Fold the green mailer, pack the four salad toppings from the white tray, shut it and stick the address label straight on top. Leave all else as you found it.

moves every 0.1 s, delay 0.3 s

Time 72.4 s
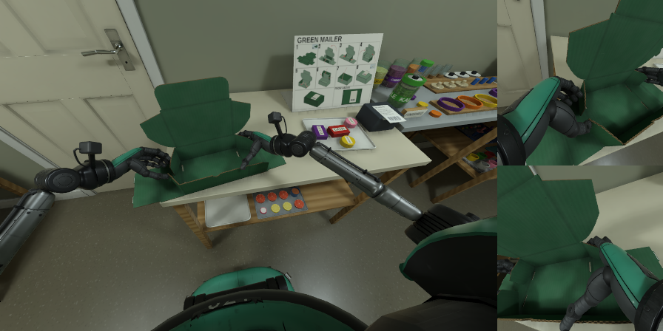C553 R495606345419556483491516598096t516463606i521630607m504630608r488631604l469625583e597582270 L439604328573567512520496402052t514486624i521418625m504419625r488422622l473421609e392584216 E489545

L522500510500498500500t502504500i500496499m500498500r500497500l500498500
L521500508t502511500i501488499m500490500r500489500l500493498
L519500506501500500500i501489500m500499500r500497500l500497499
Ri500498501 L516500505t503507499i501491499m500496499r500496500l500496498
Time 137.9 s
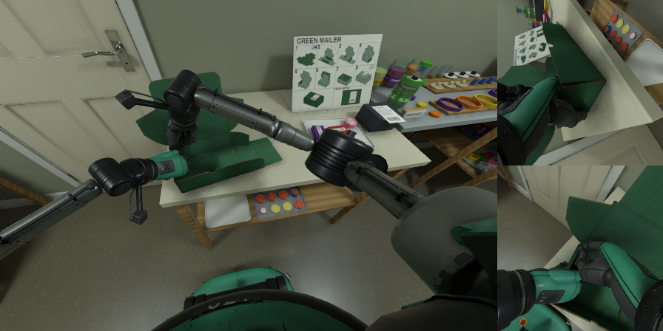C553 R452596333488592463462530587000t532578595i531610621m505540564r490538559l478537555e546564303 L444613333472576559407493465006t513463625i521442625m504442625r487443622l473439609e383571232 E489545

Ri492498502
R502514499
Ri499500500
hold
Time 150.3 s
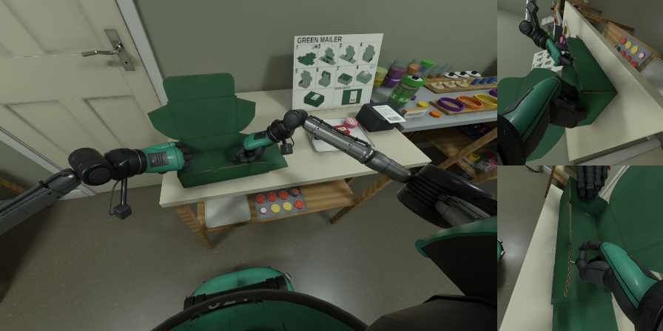C553 R507618344495600496402495519000t533578595i530612620m505540564r490538559l478537555e593571285 L450604331493578562402507480005t513464625i521443624m504444625r488443622l473446609e380565231 E489545

Ri499494502 Lt501490497m500503498
R501502500i499493502 Lt500497499i500501500m500501499r500501500
R501503500 Lt500501500i500499500m500499500r500499500l500499500
Lt500501500i500499500l500498500
R501504500 Lt500502500i500498500m500498500r500498500l500497500
R501504500i499494503 L501498499500499500500t500502500i500497500m500498500r500497500l500497500
L501497498t500506500i500494500m500494500r500494500l500493500
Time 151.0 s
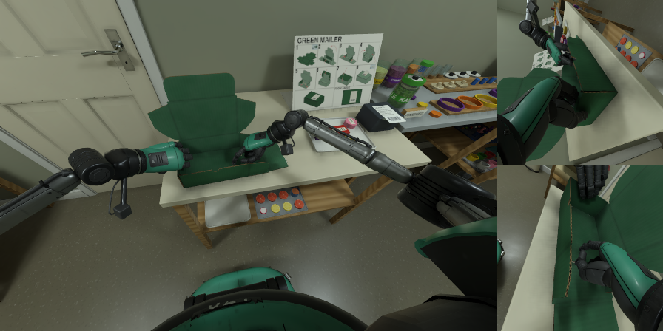C553 R507618343494600496402495519000t533578595i530610621m505540564r490538559l478537555e593571285 L450604331493578562402507480007t514465625i521443625m504443625r488442622l473446609e380565231 E489545

Ri498494503 L501495496500498500500t501505499l499490500
L501494496500496499500t502494499i500501500m500503500r500504500l500503500
Ri498495502 L501494496500496499500t501492500i500503501m500505500r500505500l500504500
L500495497t501494500r500505500
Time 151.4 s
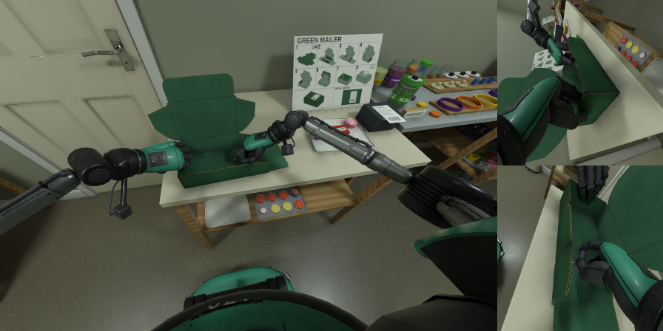C553 R507618344493600496402494518000t533578595i530609622m505540564r490538559l478537555e593572285 L450603331493578562402507479014t513468625i521439625m504440625r488439622l473441609e380565231 E489545

L500497498500499500500t500501500i500504500m500505500r500505500l500505500
Ri498496501 Li500506500m500505500r500505500
Lt500501500m500505500r500506500l500504500
Li500505500m500500499
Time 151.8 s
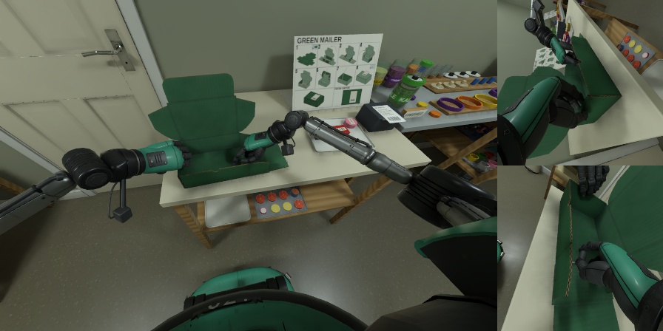C553 R507618343493600496402494518000t533578595i529609622m505540564r490538559l478537555e594572285 L450601329491578561404508475009t515465625i521439626m504442625r488442622l472442609e379564229 E489545

R500504500 Lt501495499i499502499m500501499r500503500l500501500
Lt501491498i499503498m501502499
Lt501490497i499504498m501503499
Lt501493498
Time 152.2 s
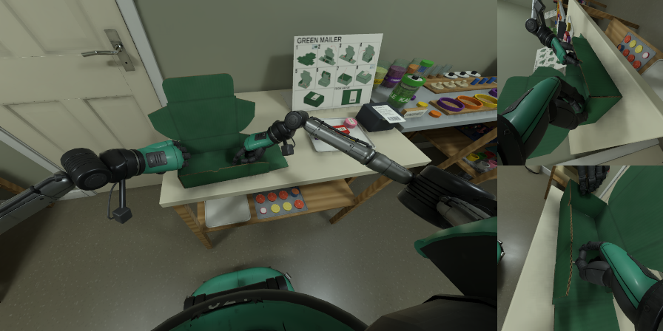C553 R507618343493600496402494518000t533578595i529610621m505540564r490538559l478537555e593572285 L450600329491578561404508475007t515466625i522444626m504445626r488448622l472446609e379564229 E489545

Li500506498m500504499r500501500l500502500
Ri499496501 Lt500493498
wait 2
L499502501t501492498m500504498
L499504501
Ri499495502 L500507500t501491497
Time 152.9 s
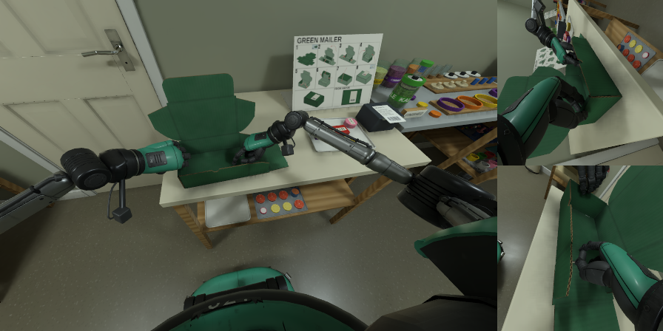C553 R507618343493600496402494518000t533578595i529609621m505540564r490538559l478537555e593572285 L450600329490578561404508475004t515464624i521444625m504445626r488450622l472449609e379564229 E489545

L500511500t501490497i499506498m500505498
L499514500t502489497
Ri499496502 L499517501m501505498
L498518501m501505498
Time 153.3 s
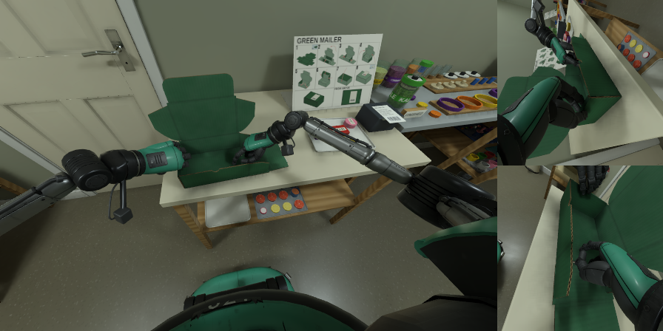C553 R507618344493600497402494518000t533578595i528610621m505540564r490538559l478537555e593572285 L450601329491578562404508475004t514464624i521444625m504445625r488450622l472449609e379564229 E489545

L498517501
Ri500495502
hold
hold
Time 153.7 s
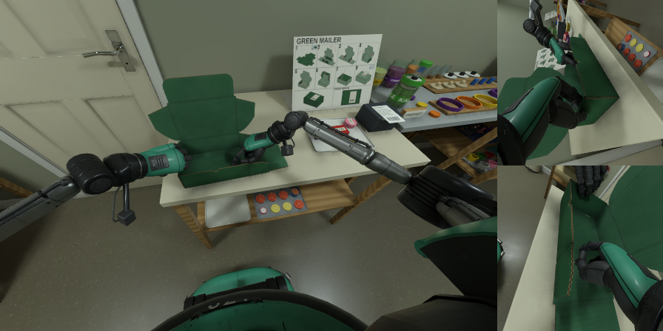C553 R507618344494600497402494518000t533578595i528610621m505540564r490538559l478537555e593572286 L451603330491577564404509475005t512465624i520445625m504444626r488451621l472449609e379565229 E489545

Ri501495502 L497514501
L497511501
Ri501495501 L498506501
Ri500496501 L499502501496501500500
Ri500496501 L499500502497504500500
Ri500495501 L498498502498506500500
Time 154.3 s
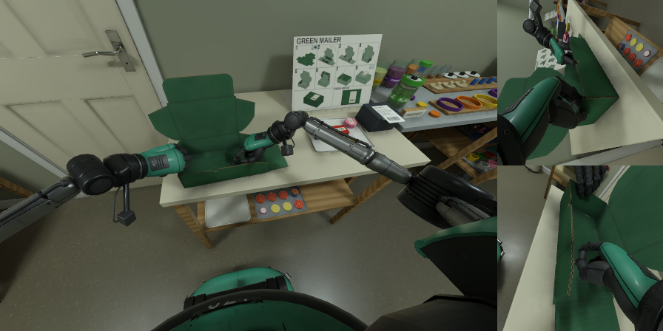C553 R507618344493600497402494519000t533578595i529610622m505540564r490538559l478537555e593572286 L450602329490577563404509475005t512465624i520445625m504444626r488451621l472449609e379565229 E489545

L498499501499508499500
L498501501500509499500
Ri499494502 L499503501500507500500
Ri499496502 L500507500500504500500t501492497i500505498m500504498
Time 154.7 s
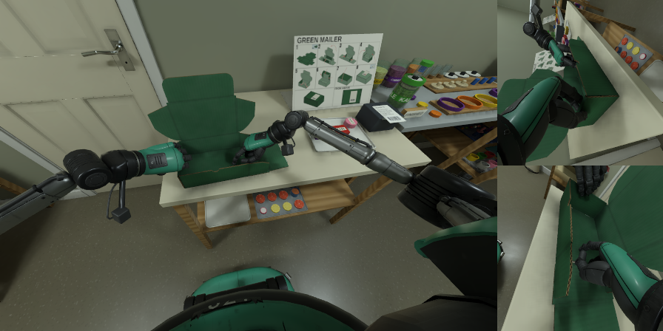C553 R507618343493600496402494519000t533578595i529610621m505540564r490538559l478537555e593572285 L451602329493578562402508480005t513464624i521444625m504444626r488451622l472449609e379564230 E489545

Ri498495502 L500510500t501491497i500506498
Ri498494503 L500513500t502490497
Ri499494503 L500514500t503489497i500507498m501505499r500502499
L499515500
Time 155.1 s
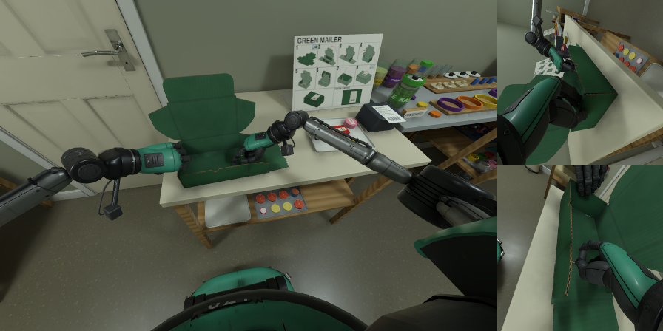C553 R507618344494600497402494519000t533578595i529610621m505540564r490538559l478537555e593572285 L451602329500578563401508490005t513464624i521444625m504444626r488450622l472449609e379563230 E489545

Lt505488497i500506498r500502499
Ri500496501 L499514500
hold
L499513500
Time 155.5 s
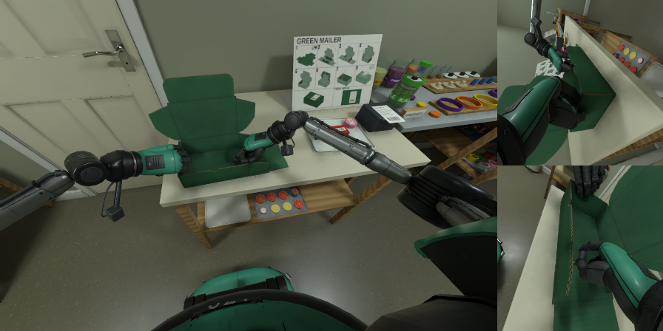C553 R507618344494600497402494519000t533578595i528610622m505540564r490538559l478537555e593572286 L451603330501577564401509490005t511464624i521444625m504445626r487450622l472449609e379563230 E489545

Ri500495502
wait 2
L499513500497499500500
L499514500497497500500
L500515500497496500500
L500516500496496500500
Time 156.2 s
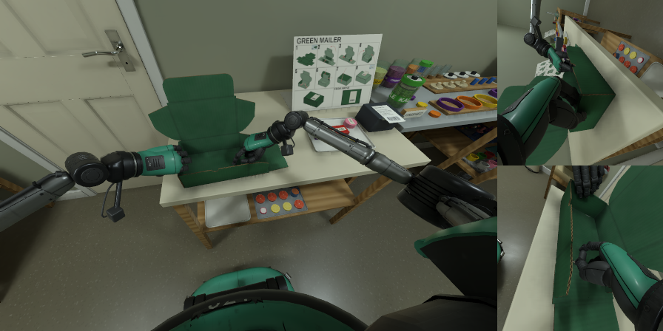C553 R507618344494600497402494519000t533578595i529610622m505540564r490538559l478537555e593572286 L451604330500577564401509490005t511465624i521445625m504445626r487450621l472449609e379563230 E489545

Ri499495501 L499514500
hold
Ri499495501
L499509500
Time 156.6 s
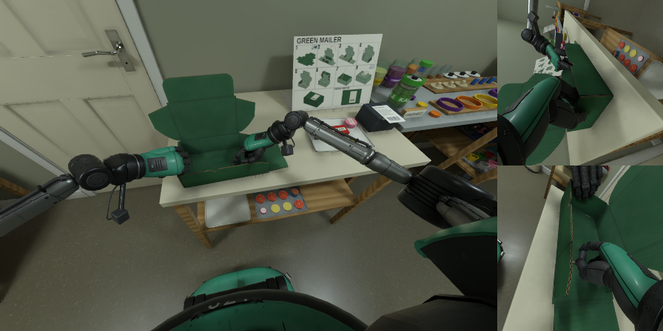C553 R507618344493600497402494519000t533578595i529610622m505540564r490538559l478537555e593572285 L451606329497577563401508485005t511466624i521446625m504446626r486446623l472449609e379564230 E489545

hold
Ri499494502
L499508500
Ri499493502 L499507500498499501500
Ri499493503 L499505500498498502500t504490498i499503499m500503499r501505498
L499502500498497503500t501497499i500501499m500501499r500502499
L499500501498497503500t500501500i500499500m500499500r500499500l500499500
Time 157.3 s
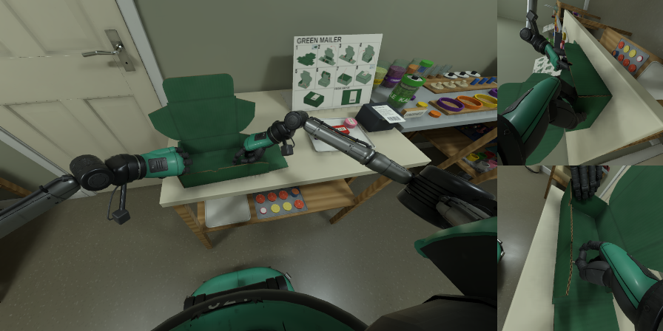C553 R507618344494600497402494518000t533578595i529610621m505540564r490538559l478537555e593572285 L451606329497578563401508485005t511466624i521446625m504446626r486446623l472449609e379564230 E489545

Ri499494502 L498499501t500501500m500499500r500499500l500498500
L498498501499498501500t500502500i500498500m500498500r500498500l500497500
L499497501t500503500i500498500m500498500r500498500l500497500
L500495501500499500500t501505500i500495500m500493500r500492500l500494500
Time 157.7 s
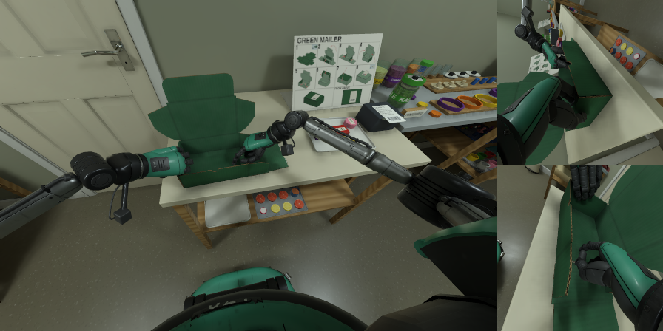C553 R507618343493600496402494518000t533578595i529610621m505540564r490538559l478537555e593572285 L451606329492579561402504482008t511467624i521444625m504444626r486445623l472448609e380565230 E489545

L501492500501499499500t503504500i500493500m500492499r501489498l500491500
Ri498494502 L501491500501498498500t504493500i500503500m500505499r502507498l500499500
L500492500i500504500m500506499r501509499l500505500
L500495501r501507499l500505500
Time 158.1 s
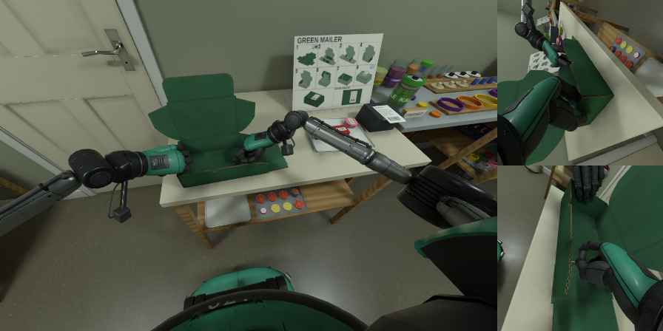C553 R507618343493600496402494518000t533578595i529610621m505540564r490538559l478537555e593572285 L450604329491579561402503480018t512471625i521439625m504437626r486437623l472441609e380565230 E489545

L500497501t501498500i500505500m500503500r500505499l501504500
L500498500500499500500i500505500m500501500r500504500
L500499500t500497499i500502500
Lt500492498i499502499m500502499
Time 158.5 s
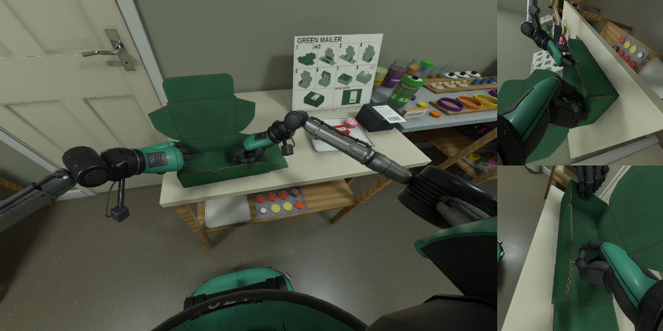C553 R507618343493600496402494518000t533578595i529610621m505540564r490538559l478537555e593572285 L450601329491578561402505479008t515465625i521443626m504443626r487445621l472445609e379564230 E489545

R501504500 Lt501488496i499504497m500503498
Lt501486496i499506497m501504498
hold
Li500507498
hold
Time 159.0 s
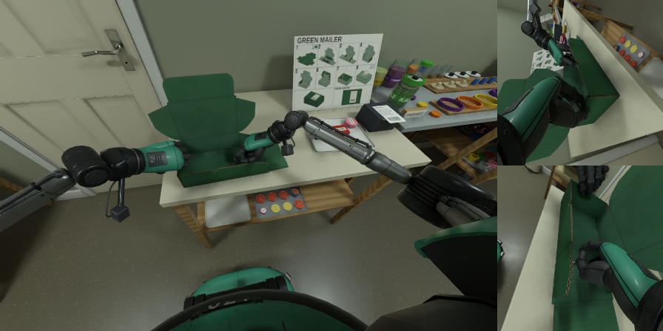C553 R507618343493600496402494518000t533578595i528610621m505540564r490538559l478537555e594572285 L450601329490578561403505478005t515464625i521443625m504443625r487449622l473447609e379564230 E489545

hold
L501501500
L501503500
R498501501 L500505500
R495498501i500494503 L500507500
R488494502500500499500
R480491502500499501500i500497501 L500507500
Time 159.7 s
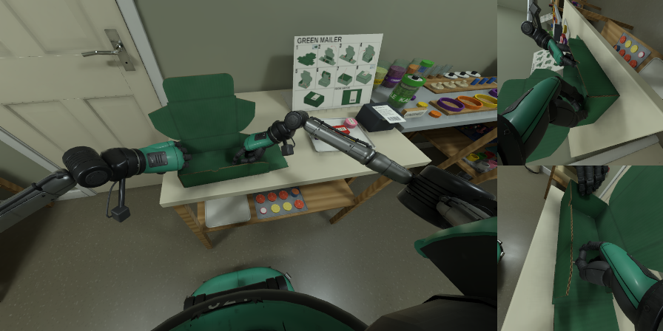C553 R507618344493600496402494518000t533578595i528610621m505540564r490538559l478537555e593572285 L450601329490578562403505478005t515463625i521443626m505443625r487449622l473447609e379564230 E489545

R471493500501498505500i500501499
R465498497501497508500i500505498
R460504493501496510500i501506498
R457507491502496512500e480513501
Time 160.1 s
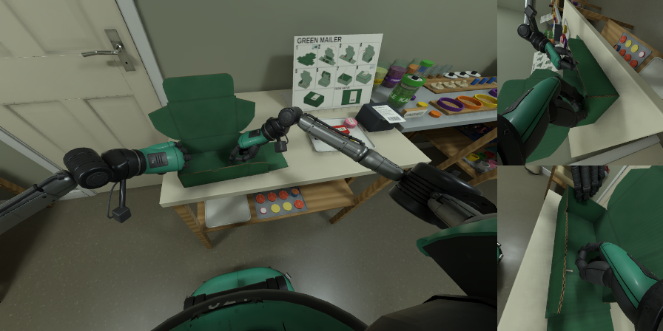C553 R501615344492600496402493517000t533578595i528604624m505540564r490538559l478537555e590572287 L450601329490578562403505478005t514463625i521444625m504443625r487449622l473447609e379564230 E489545

R457509491502496512500 Lt503488496m500505498
R459508492502496512500
R466507493501497509500
R473505494501498506500
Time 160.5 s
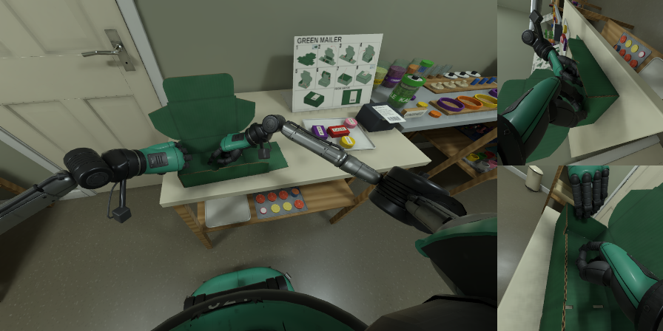C553 R484617341478598498403478512000t533578595i529610622m505540564r490538559l478537555e582577289 L450602329490578562403505478005t514463625i521443625m504443625r487449622l473447609e379564230 E489545

R481503496500499504500
R488502497500500502500
R493501499 Lt504488496
R496501500
